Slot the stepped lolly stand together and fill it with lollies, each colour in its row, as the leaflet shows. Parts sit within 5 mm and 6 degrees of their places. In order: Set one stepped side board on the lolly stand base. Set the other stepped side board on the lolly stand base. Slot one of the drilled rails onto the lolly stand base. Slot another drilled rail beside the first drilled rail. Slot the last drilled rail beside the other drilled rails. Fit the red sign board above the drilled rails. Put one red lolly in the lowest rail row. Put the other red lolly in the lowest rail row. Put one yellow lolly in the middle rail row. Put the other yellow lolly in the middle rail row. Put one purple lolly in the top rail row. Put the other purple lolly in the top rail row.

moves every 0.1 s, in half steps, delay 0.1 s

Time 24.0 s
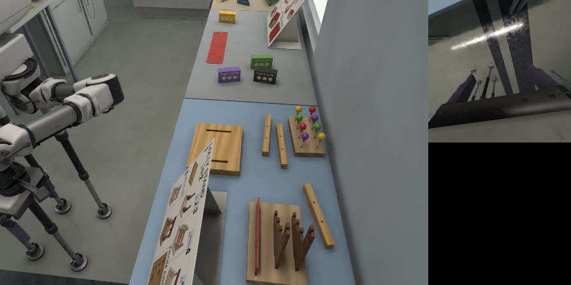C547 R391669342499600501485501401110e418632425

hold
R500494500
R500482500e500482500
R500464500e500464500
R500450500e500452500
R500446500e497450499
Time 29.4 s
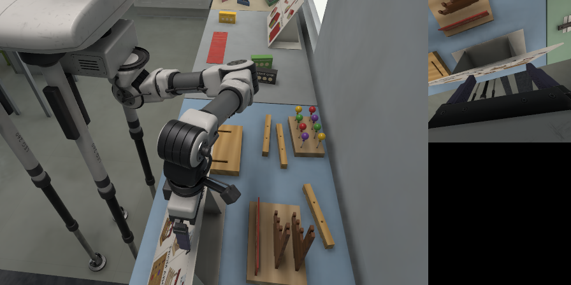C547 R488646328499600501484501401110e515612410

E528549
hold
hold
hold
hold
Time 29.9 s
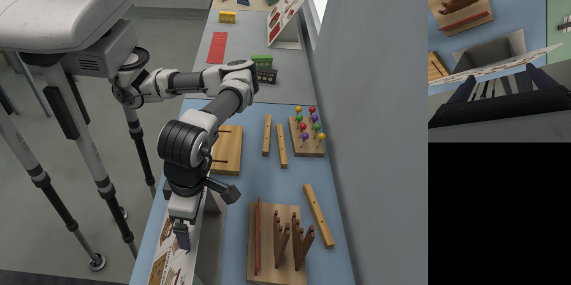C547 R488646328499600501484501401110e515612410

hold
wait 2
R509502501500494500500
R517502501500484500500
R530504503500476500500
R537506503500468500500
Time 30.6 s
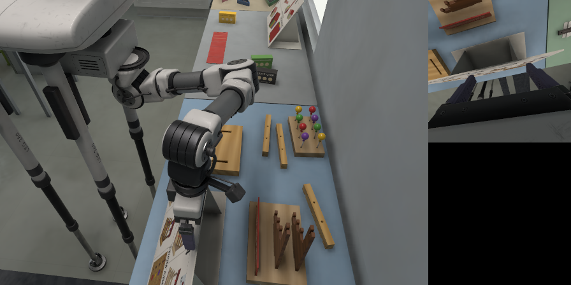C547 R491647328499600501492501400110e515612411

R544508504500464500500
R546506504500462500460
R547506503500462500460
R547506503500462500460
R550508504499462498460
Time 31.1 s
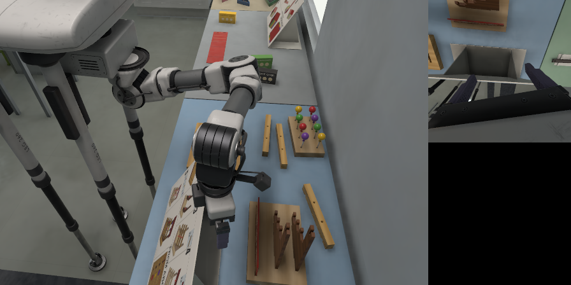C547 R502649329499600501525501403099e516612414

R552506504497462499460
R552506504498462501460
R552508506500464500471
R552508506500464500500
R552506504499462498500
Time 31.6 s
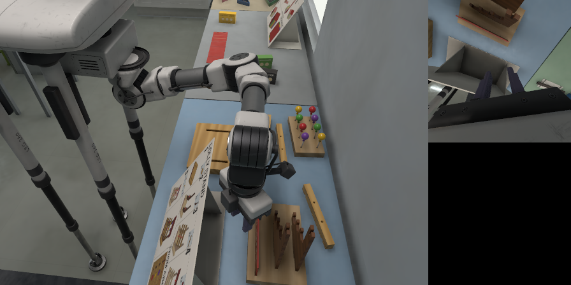C547 R516651330499600500556501417034e517612418

R552506504499462498500
R547506503500462500500
R546506504500462500500
R541508503500462500500
R539508504500462500500
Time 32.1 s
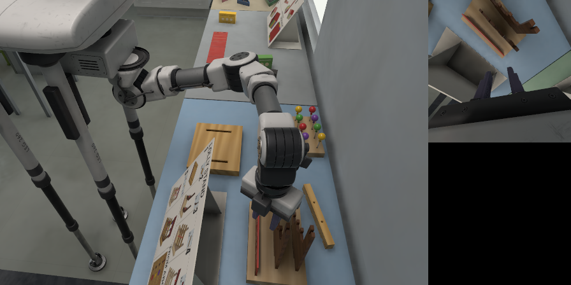C547 R529652332500600500581500442034e517612419

R537508503500462500500
R532508502499464498500
R530508503499464498500
R530510503500464500500
R528514501500464500500
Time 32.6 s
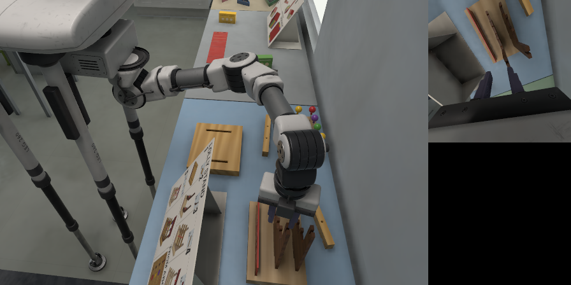C547 R538654332500600500596500473034e517612419

R522520501500472500500
R513522502500482500500
R507520502500490500500
R502514499
R500508500
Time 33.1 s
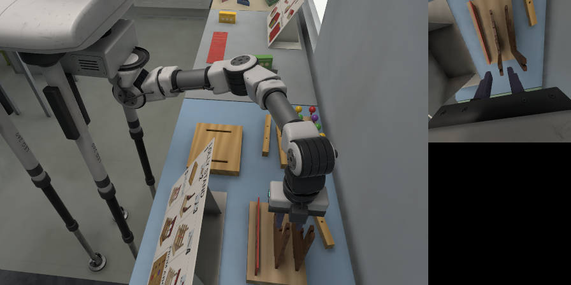C547 R542659333500600500600500491034e518614418

R500504500
hold
hold
hold
R500518500
R501540502
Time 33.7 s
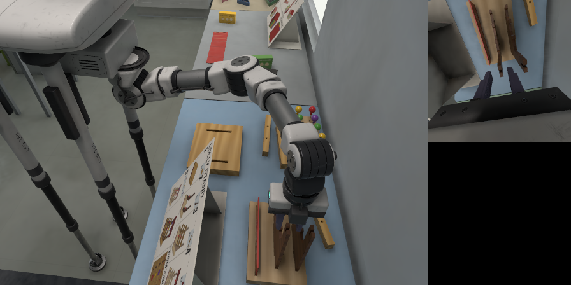C547 R542660333500600500600500491034e518615418

R503562501
R502570499
R500564500
R501546502
R501524502
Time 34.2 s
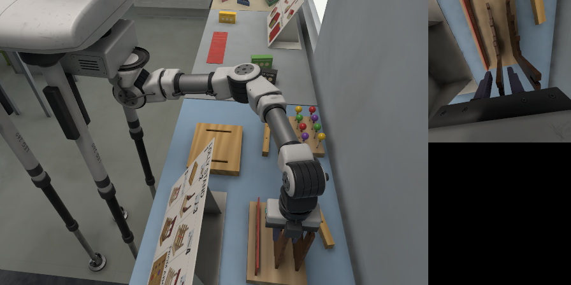C547 R542676333500600500600500491034e520622420

hold
hold
R500500500500500500466
hold
hold
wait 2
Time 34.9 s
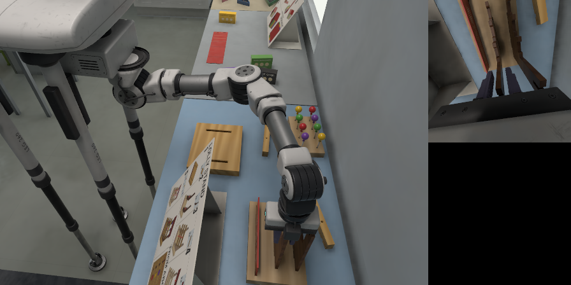C547 R542678333500600500600500491019e521623420

hold
hold
hold
R500480500
R500460500
R499440503
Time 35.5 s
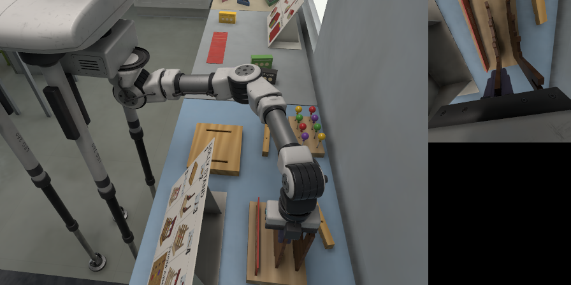C547 R542675333500600500600500491008e521622420

R496428508500498500500
R496418525500492500500
R493416549500484500500
R487432574500474500500
R482456592500468500500
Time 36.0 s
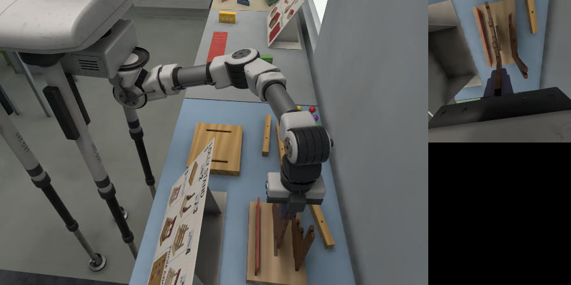C547 R541656340500600500600500499008e519613425

R482480603500466500500
R483494607501464502500
R481502607501464502500
R481506607503462501500
R481508607503462501500
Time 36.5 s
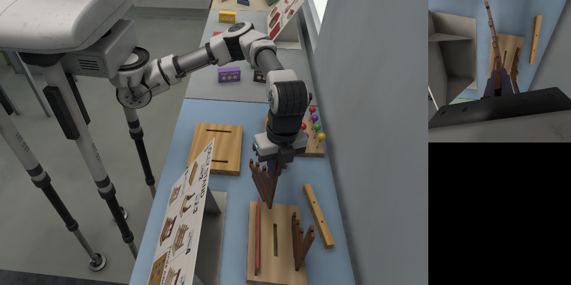C547 R536652367500600499595500531008e517607452

R483510607501464502500e471502602
R483510607501464502500e465506604
R481510607501462502500
R481508607501462502500
R481510607501464502500
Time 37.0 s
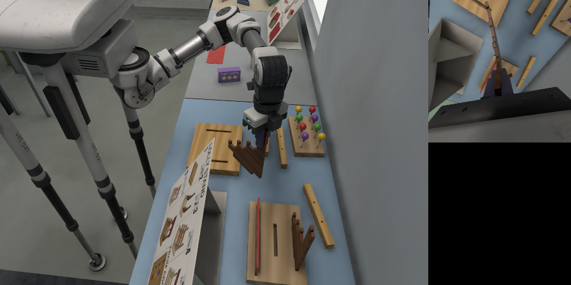C547 R531654395500600500579500561008e509606479

R481510607501464502500
R483512607502464499500
R483512607502464499500
R481514607501464502500
R480516606501464502500
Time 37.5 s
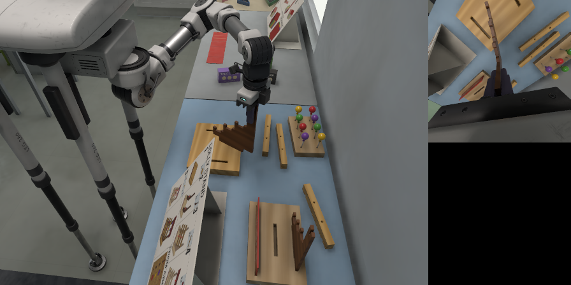C547 R526657423500600500555500583008e491607503

R482516605501464502500
R482518605500462500500
R483522607500464500500
R482524603503466501500
R482526592503468501500
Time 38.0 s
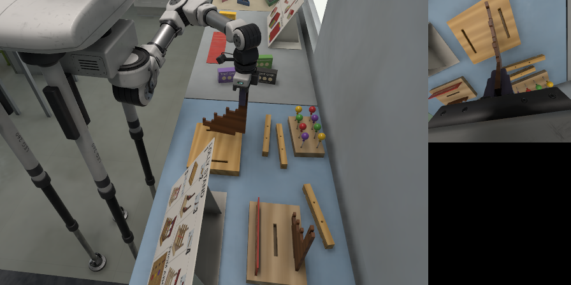C547 R521662448500600499528501596008e467612520

R489526567500476500500
R493526542500486500500
R498520520501494502500
R500512506
R500506500
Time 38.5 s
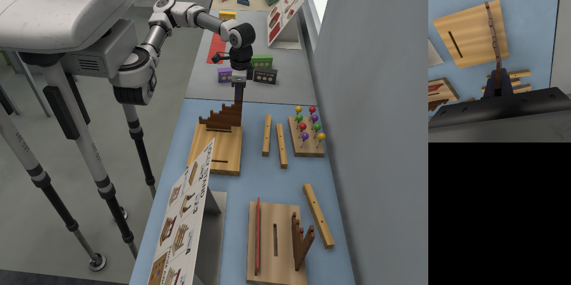C547 R518668464499600499509501600008e453617526

hold
R500500500
R500500500
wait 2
R499502498500498500500
R501504496
R501506496
